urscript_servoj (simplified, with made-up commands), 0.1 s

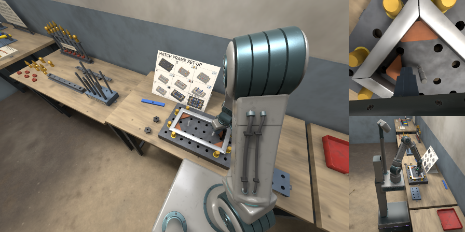R joints -50 28 -36 135 37 27 -62, 391 111 77, 0 0 -100, -71 71 0, 0. Torso joints 546. Base. Head 26 56. Camera -13 182 725, 50 25 -83, 44 -90 0
servoj([-0.8761, 0.4835, -0.6300, 2.3550, 0.6468, 0.4724, -1.0770])
rq_move(255)
set_torso([0.546])
set_base([0.000, 0.000, 0.0000])
set_head([0.4605, 0.9756])

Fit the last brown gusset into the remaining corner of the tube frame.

servoj([-0.8464, 0.5045, -0.5912, 2.3597, 0.6790, 0.4434, -1.1021])
set_base([0.000, 0.000, 0.0002])
